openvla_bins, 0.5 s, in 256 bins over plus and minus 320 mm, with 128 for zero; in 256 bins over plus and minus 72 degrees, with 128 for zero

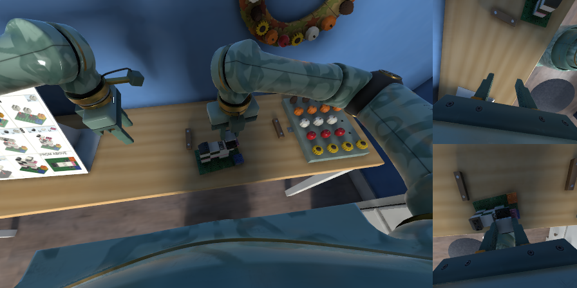R 37 -29 449, 0 47 88, 96 -24 12, 31. L -236 -34 414, 0 47 88, 29 84 -45, 47. Base. Camera 529, 0 -47 -88

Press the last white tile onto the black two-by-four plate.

128 130 131 128 128 128 0 128 128 128 128 128 128 109 128 128 128
